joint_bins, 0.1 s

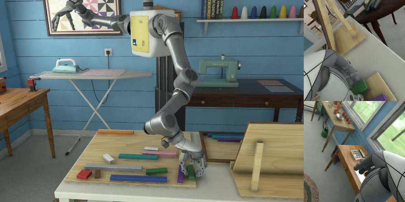R joints 51 86 -12 118 -97 94 -137, 496 -329 548, 0 0 -100, 100 0 0, 104, tips 9 -10 133, 25 112 135, 7 113 135, -11 113 131. L joints 11 48 -5 54 20 -94 125, 362 787 25, 0 0 -100, 80 -60 0, 27, tips 15 -29 134, 26 -72 135, 7 -72 135, -11 -44 71. Torso joints 868. Base. Camera 948 1423 604, -51 -80 -31, -84 54 -2

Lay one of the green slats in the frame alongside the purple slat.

128 128 128 128 128 128 128 255 128 128 128 128 128 128 128 128 128 128 128 128 128 128 128 128 128 128 128 62 128 127 128 128 129 128 128 128 128 128 128 128 128 128 128 128
